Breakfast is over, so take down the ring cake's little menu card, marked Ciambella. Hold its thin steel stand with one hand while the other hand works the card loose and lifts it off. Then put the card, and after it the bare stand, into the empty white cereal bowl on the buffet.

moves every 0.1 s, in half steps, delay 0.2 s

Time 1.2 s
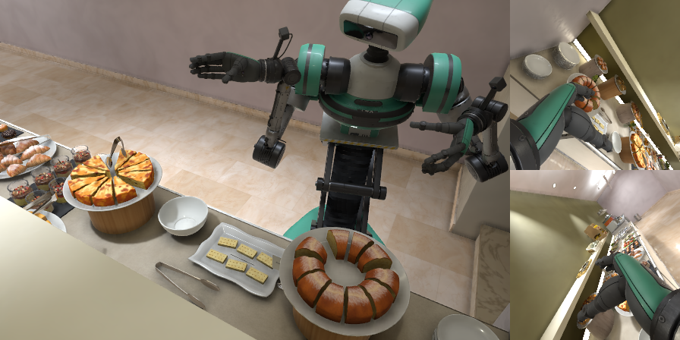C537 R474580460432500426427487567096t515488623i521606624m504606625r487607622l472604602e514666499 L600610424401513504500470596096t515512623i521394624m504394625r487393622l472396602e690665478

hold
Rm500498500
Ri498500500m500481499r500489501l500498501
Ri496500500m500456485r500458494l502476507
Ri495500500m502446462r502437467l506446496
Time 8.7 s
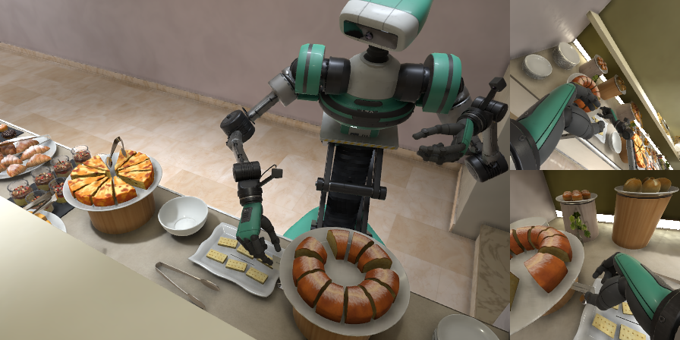C537 R514675394554579471453500412019t515523624i515570625m506544574r490540566l479539559e488651513 L600611424401513504500470596028t515475624i524431625m507431625r490460566l479461560e690665478

R506510498
hold
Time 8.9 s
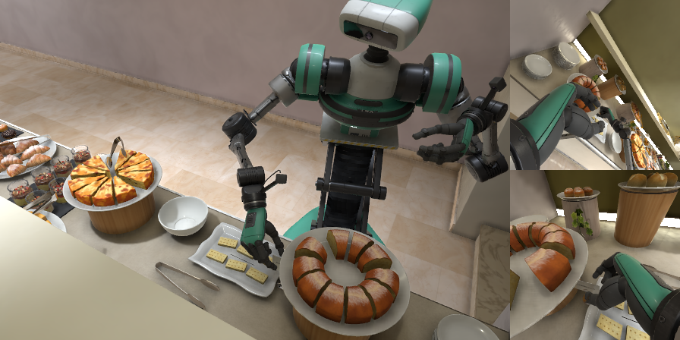C537 R516677393554579471453500412019t515523624i515570625m506544574r490540566l479539559e489652512 L600611424401513504500470596028t515475624i524431625m507431625r490460566l479461560e690665478

hold
Rt500504500i500496500
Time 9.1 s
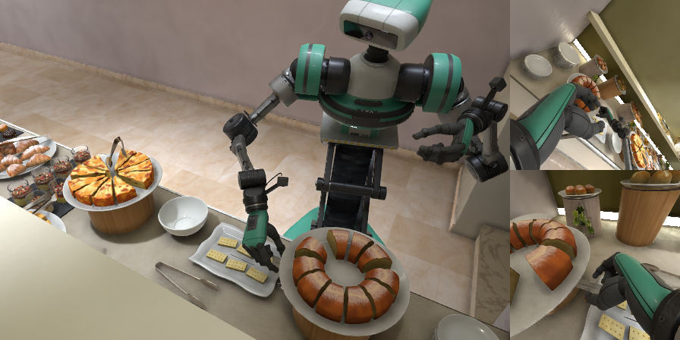C537 R517679393555579471454500411019t515523624i515570625m506544574r490540566l479539559e490652512 L600611424401513504500470596028t515475624i524431625m507431625r490460566l479461560e690665478

R500498500t500505500i500495500
Rt500505500i500494500
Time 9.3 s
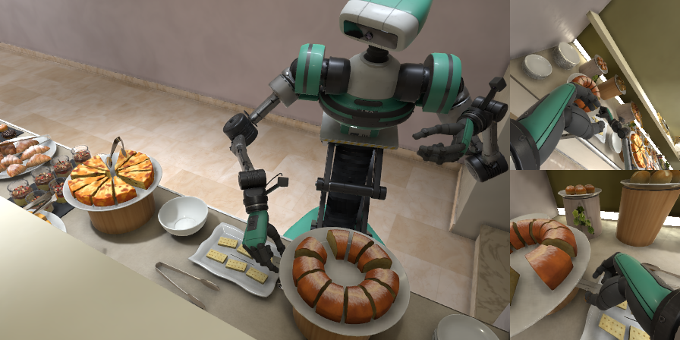C537 R517679393555579471454500411019t515523624i515570625m506544574r490540566l479539559e490652512 L600610424401513504500470596028t515475624i524431625m507431625r490460566l479461560e690665478

Rt500504500i500494500
Rt500504500i501494500
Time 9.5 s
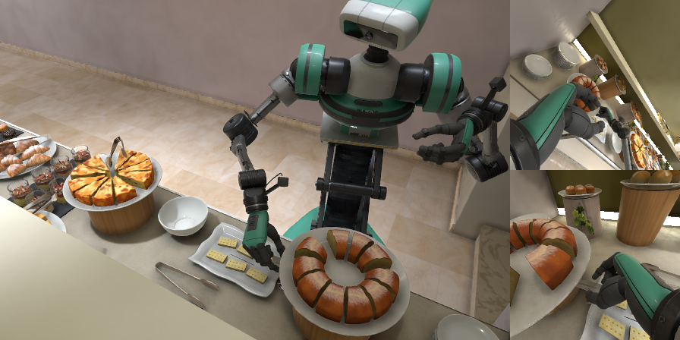C537 R517679393555579471453500411013t515527624i515567626m506544574r490540566l479539559e490652512 L600611424401513504500470596028t515475624i524431625m507431625r490460566l479461560e690665478

Rt500504500i501494500
Rt500504500i501494500
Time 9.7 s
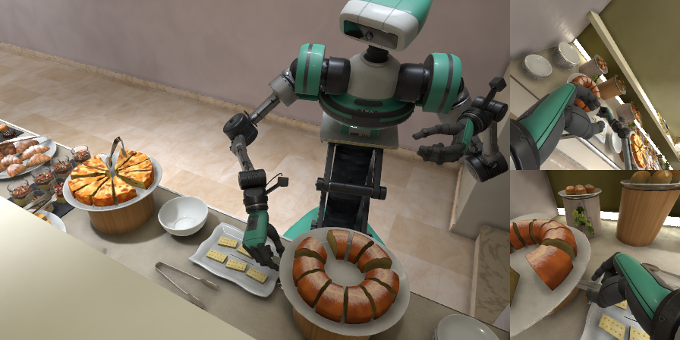C537 R517679393555579471453500411009t515529624i515563626m506544574r490540566l479539559e490652512 L600611424401513504500470596028t515475624i524431625m507431625r490460566l479461560e690665478

Rt500504500i501494500
Rt500504500i501494500
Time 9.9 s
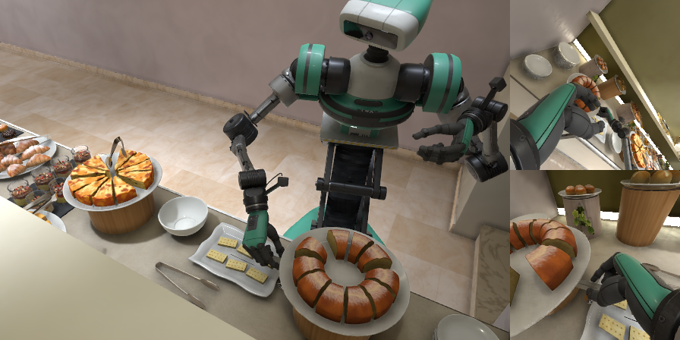C537 R517679393555579471453500411004t515532624i516559626m506544574r490540566l479539559e490652512 L600611424401513504500470596028t515475624i524431625m507431625r490460566l479461560e690665478

Rt500505500i501494499
Rt500505500i500496499
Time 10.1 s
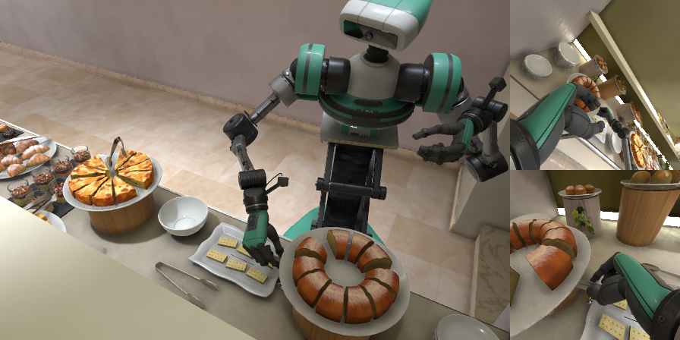C537 R517679393555579471453500411000t515534624i517556626m506544574r490540566l479539559e490652512 L600611424401513504500470596028t515475624i524431625m507431625r490460566l479461560e690665478

Rt500505500
Rt500501500
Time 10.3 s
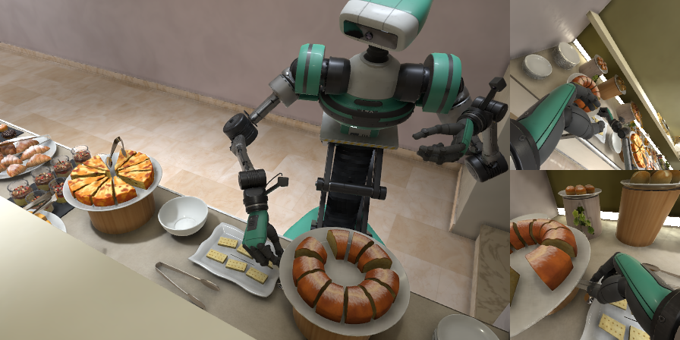C537 R517679393555579471453500411000t515537624i517552625m506544574r490540566l479539559e490652512 L600611424401513504500470596028t515475624i524431625m507431625r490460566l479461560e690665478

Rt501511496i502488496m500500499r500501499l500500499
Rt502521491i504478490m500500497r500500497l501500497
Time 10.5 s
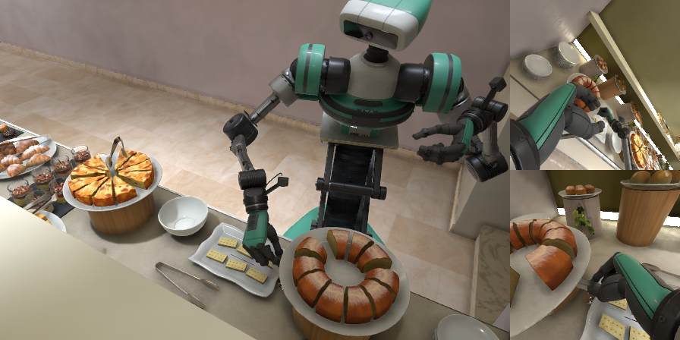C537 R517679393555579471453500411000t515539625i517552625m506544574r490540566l479539559e490652512 L600611424401513504500470596028t515475624i524431625m507431625r490460566l479461560e690665478

Rt503526487i505473485
Rm500500497r500500497l501501497
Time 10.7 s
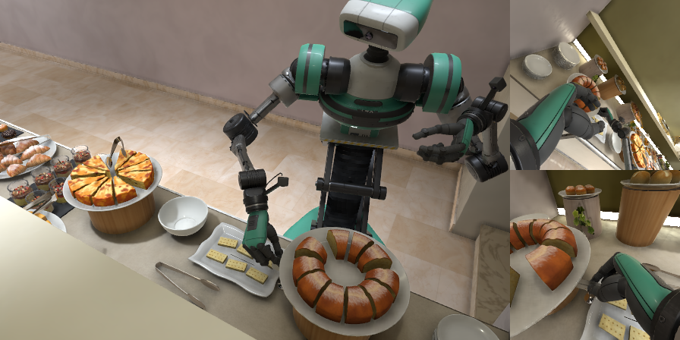C537 R517679393555579471454500411000t515539624i517551625m506544574r490540565l478539559e490652512 L600611424401513504500470596028t515475624i524431625m507431625r490460566l479461560e690665478

Rt503526488i505474486m500500497r500500497
Rm500500497r500500497l500500498
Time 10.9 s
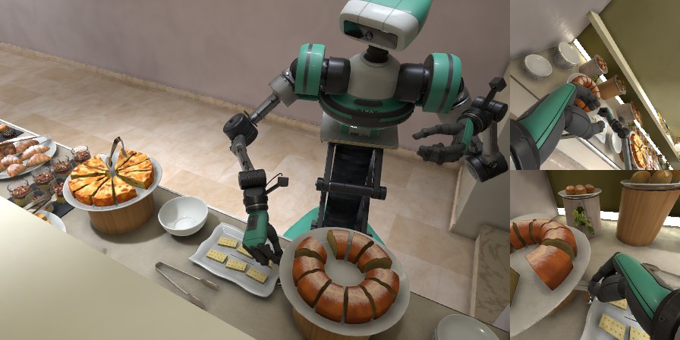C537 R517679393555579471453500411000t515540624i517549625m506544572r490540563l479539557e490652512 L600611424401513504500470596028t515475624i524431625m507431625r490460566l479461560e690665478

Rt504526488m500500497r500500497l500500498
R504496504 L496500498497500500500
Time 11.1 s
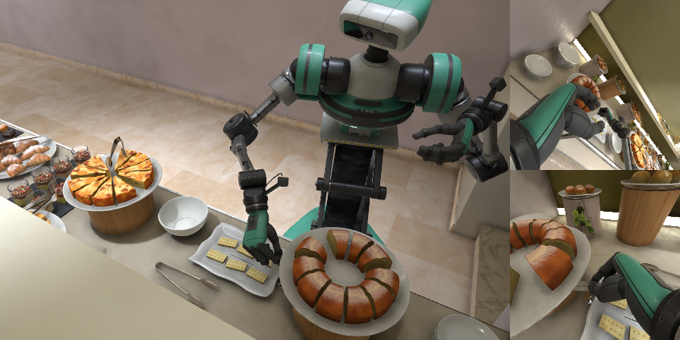C537 R517679393555579471453500411000t515540624i517549625m506544569r490540561l479540555e490652512 L600611424401513504500470596028t515475624i524431625m507431625r490460566l479461560e690665478

R509494510m500500497r500501497l500501498 L491502492493500498500
R519492521 L480506483487500498500
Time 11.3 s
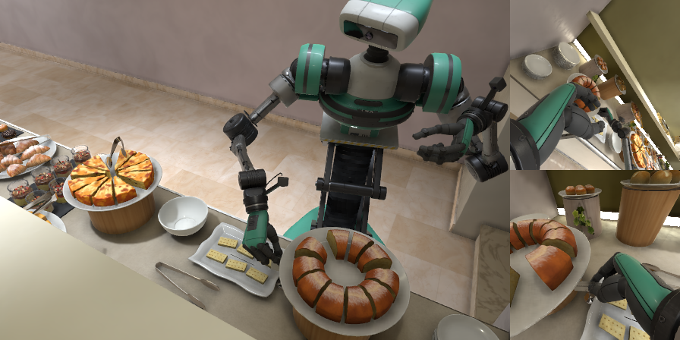C537 R517679393555579471453500411000t514541624i517549625m506544567r490540559l479540554e490652512 L600611424401513504500470596028t515475624i524431625m507431625r490460566l479461560e690665478

R528492531m500500497l500501498 L468510473479498497500
R534494542m500501498r500501499 L454514469470498497500
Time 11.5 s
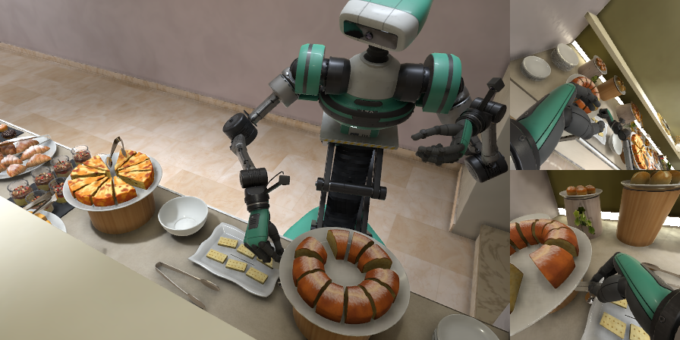C537 R518678394555579471453500411000t514541624i517549625m506544566r490541558l479541553e489652513 L599611423401514504500473596028t515475624i524431625m507431625r490460566l479461560e689665478

R537496548 L444516467463498495500
R538496555e483496541 L439518471462498493500
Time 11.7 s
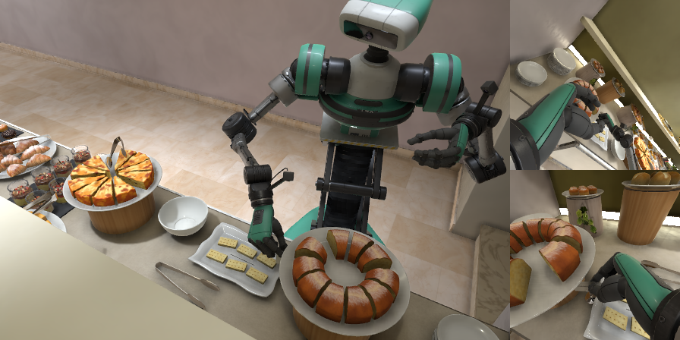C537 R521677397554579471453500412000t514541624i517549625m506544564r490541557l478541552e489653515 L595612420401515502499481598028t515475624i524431625m507431625r490460566l479461560e688665477

R539494562m500501499r499501499l500501500e482492546 L438518475461498492500
R538492567e481490548 L440518484459498493500
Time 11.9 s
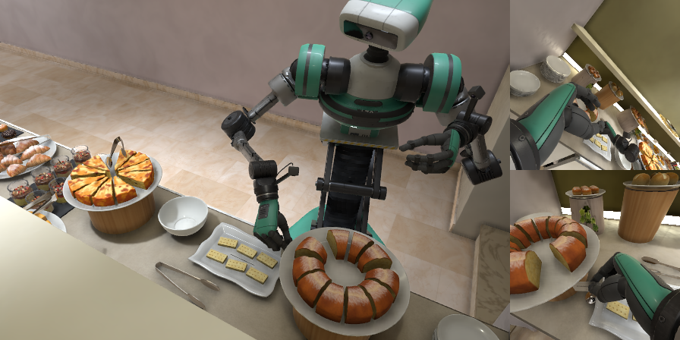C537 R525677402554579471453500412000t514541624i517549625m506545563r490542557l478541551e487653518 L589614417401517500499494600028t515475624i524431625m507431625r490460566l479461560e685666476

R537490569e483488547 L444516491461498495500
R529468557 L447518504461496495500
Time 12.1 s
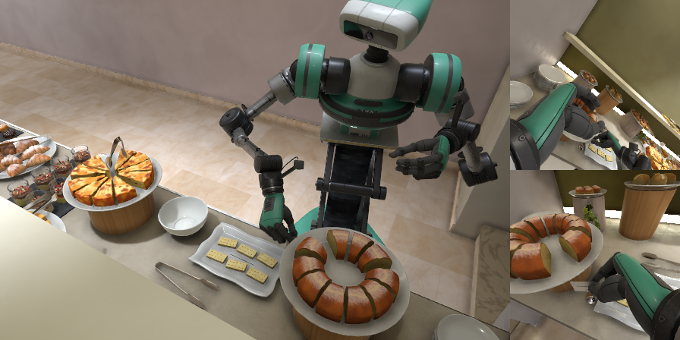C537 R529676409554579471453500412000t514541624i517549625m506545563r490542556l478542551e486652523 L583616414402520497499508600028t515475624i524431625m507431625r490460566l479461560e682667475

R518438538 L452518516461496495500
R496412522 L459518526461498495500
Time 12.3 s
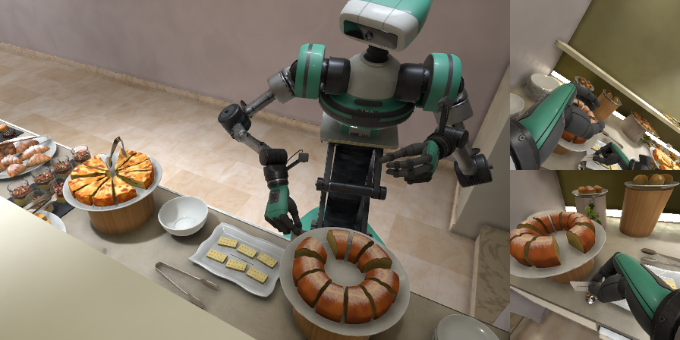C537 R532675416554579471453500412000t514541624i517549625m506545563r490542556l478542551e484651528 L577618413402521494498521598028t515475624i524431625m507431625r490460566l479461560e679669475

R474404515 L464518529462498493500
R457402514 L468518533462498493500
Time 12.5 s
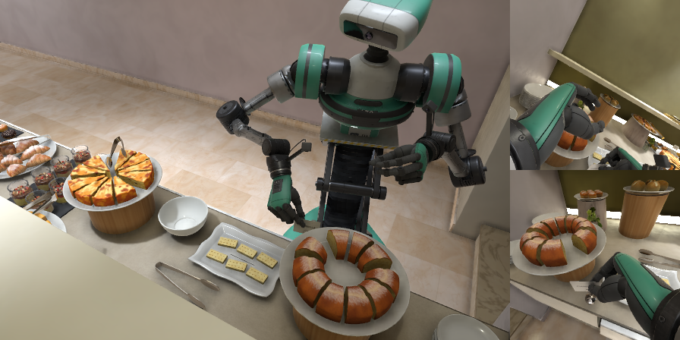C537 R534668419555579471453500412000t514541624i517549625m506546562r490542556l478542551e482649530 L573620415403522490498535594028t515475624i524431625m507431625r490460566l479461560e676671477

R448404514501500499500 L471518534462498493500
R449404508504504499500 L470518529461500495500
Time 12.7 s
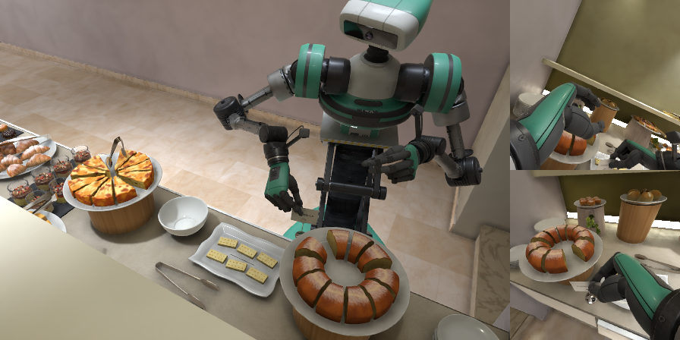C537 R530658420554579471453500412000t514541624i517549625m506546562r490542556l478542551e480645530 L569621418404523486498547588028t515475624i524431625m507431625r490460566l479461560e674673480

R451404496509508498500 L465518518461500495500
R457402479514512495500 L458520507461498495500
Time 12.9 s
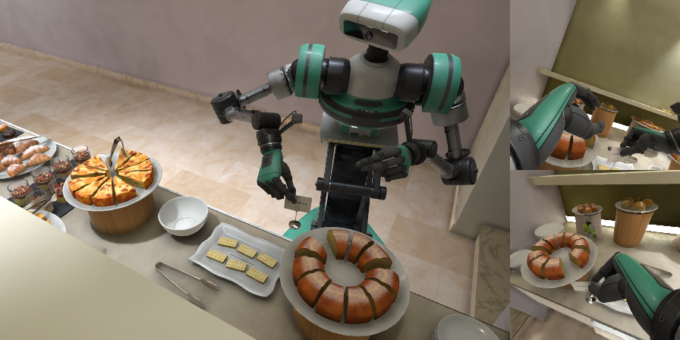C537 R525649421555579471453501412000t514541624i517549625m506546562r490542556l478542551e477640531 L566623421404523482499558581028t515475624i524431625m507431625r490460566l479461560e673675483

R463404464519514494500 L455518500462498493500
R471412459522516494500 L453520499462498493500
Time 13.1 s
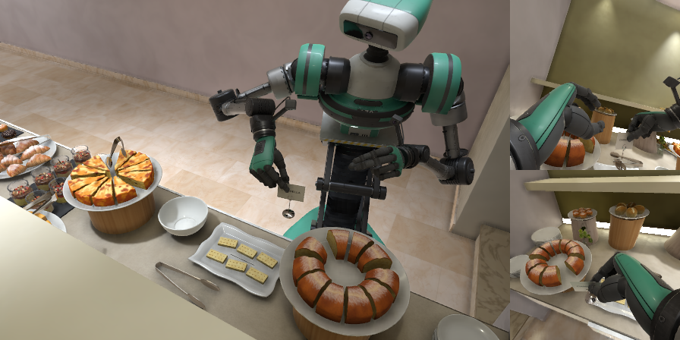C537 R520639421554579472450504414000t514541624i517549625m506546562r490542556l478542551e476637529 L563625423405522479500569572028t515475624i524431625m507431625r490460566l479461560e672676485

R478422460520516496500 L453518499461498495500
R485440471516512497500 L453520499461498495500
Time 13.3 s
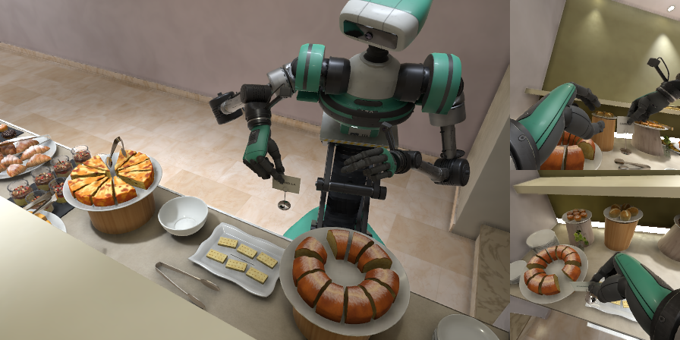C537 R516630417555580475446511417000t514541624i517549625m506546562r490542556l478542551e477635520 L558627423405521476501578562028t515475624i524431625m507431625r490460566l479461560e669677485

R490460480509508498500 L452518500462498493500
R494480490504504499500t506526488r500501500 L445522498462500493500
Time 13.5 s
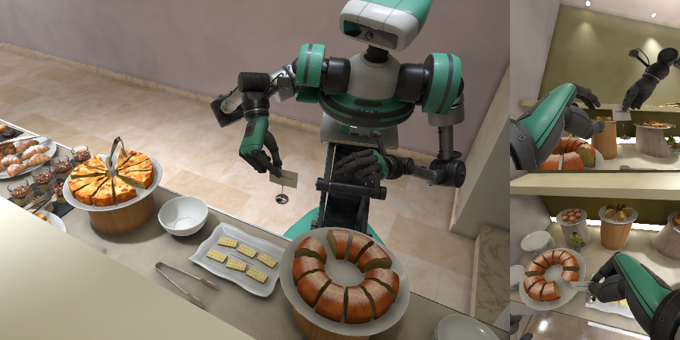C537 R514622413555581478442518421000t514541624i517549625m506546562r490542556l478542551e480632510 L553629422406519472502586551028t515475624i524431625m507431625r490460566l479461560e665678485

L437526495462500493500
R497498500500502500500 L431532489468500494500
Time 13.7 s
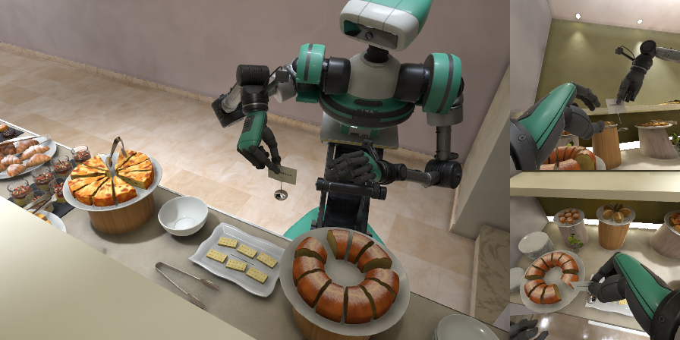C537 R514619411555581479440520423000t514541624i517549625m506546562r490542556l478542551e481629505 L548631422407518469504592539028t515475624i524431625m507431625r490460566l479461560e662678484

R500498500 L430534482480498496500
L442528482
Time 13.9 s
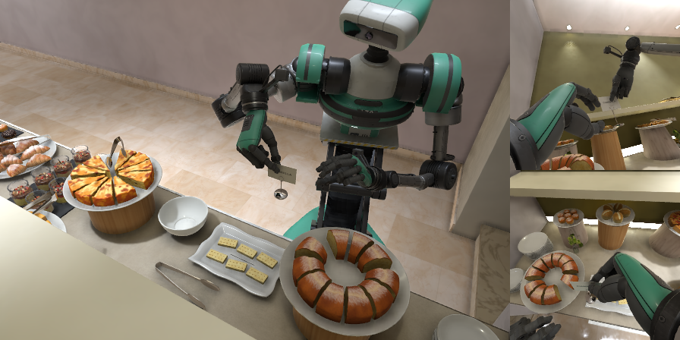C537 R513619411555581479440521423000t515540624i517549625m506546562r490543556l478542551e482628504 L541634421407515467507596526028t515475624i524431625m507431625r490460566l479461560e657678483

L460520488497500500500
L481510493
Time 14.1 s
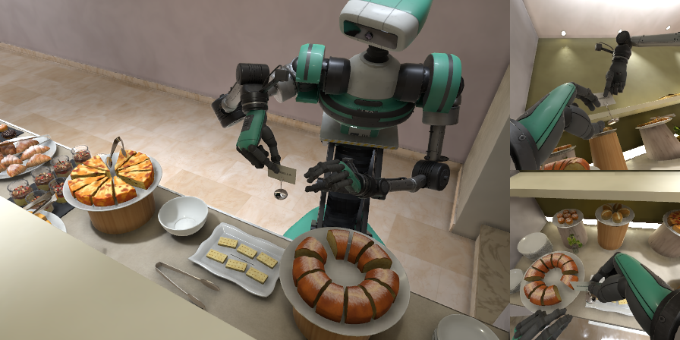C537 R513619411555581479439521423000t515540624i517549625m506546562r490543556l478542551e482628504 L534637419407515466508598521028t515475624i524431625m507431625r490460566l479461560e650678482

hold
L499500499
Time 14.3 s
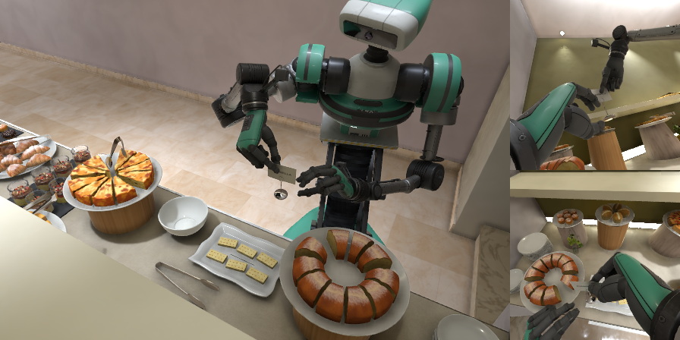C537 R513619411555581478439521423000t515540624i517549625m506546562r490543556l478542551e482628504 L531639418407514466507598520028t515475624i524431625m507431625r490460566l479461560e645678482

hold
hold
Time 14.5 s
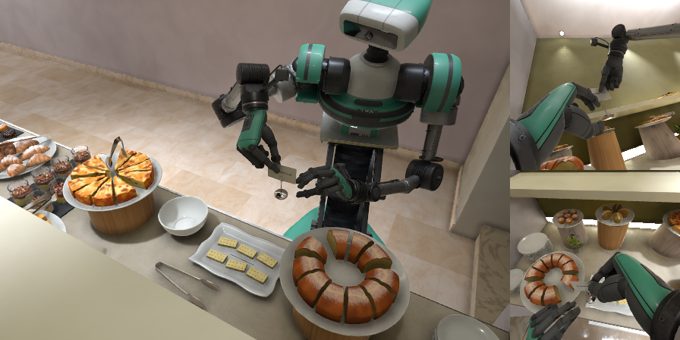C537 R513618411555581478439521423000t515540624i517549625m506546562r490543556l478542551e482628504 L530639418407514466507598520028t515475624i524431625m507431625r490460566l479461560e645678482

L494496500
L488494495
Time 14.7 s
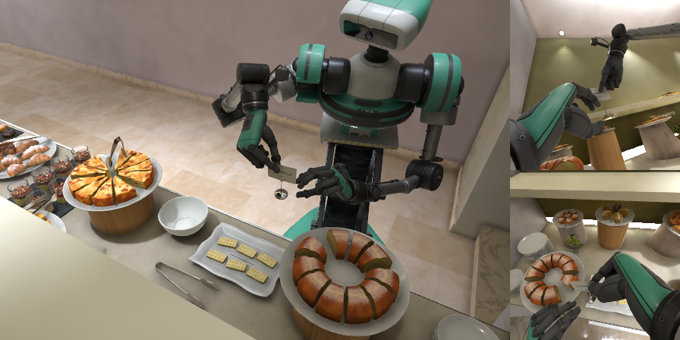C537 R513618411555581478439521423000t515540624i517549625m506546562r490543556l478542551e482628504 L530639418407514466508598520028t515475624i524431625m507431625r490460566l479461560e644678482

L475492493
L467494489
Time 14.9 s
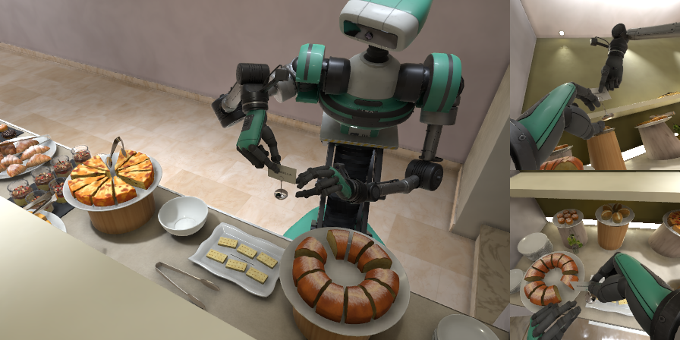C537 R513618411555581478439521423000t515540624i517549625m506546562r490543556l478542551e482628504 L529639418407514466507598520028t515475624i524431625m507431625r490460566l479461560e644677481

L462496488
L465500488
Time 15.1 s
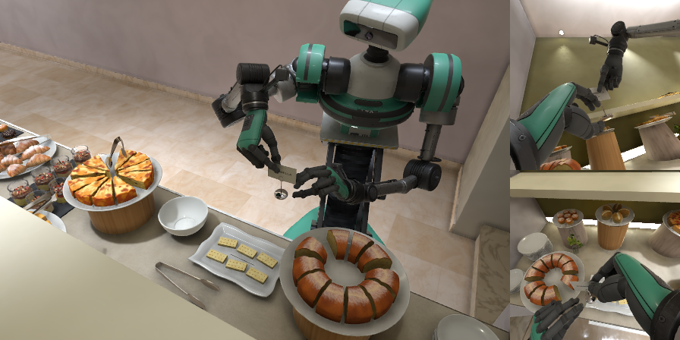C537 R513618411555581478439521423000t515540624i517549625m506546562r490543556l478542551e482628504 L527638417407514466507598520028t515475624i524431625m507431625r490460566l479461560e642677481

L472502490
L481502493
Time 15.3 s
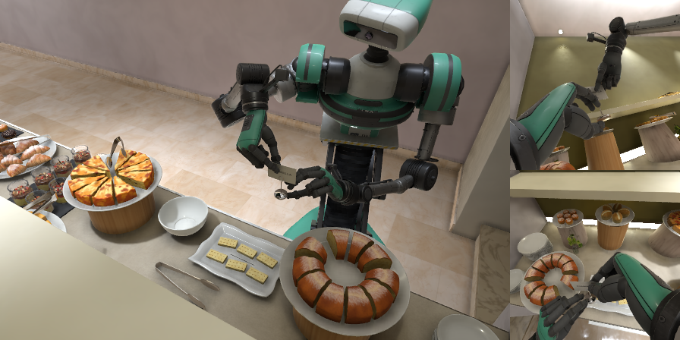C537 R513619411555581478439521423000t515540624i517549625m506546562r490543556l478542551e482628504 L523638415407514466508598520028t515475624i524431625m507431625r490460566l479461560e638676480

hold
L497498500
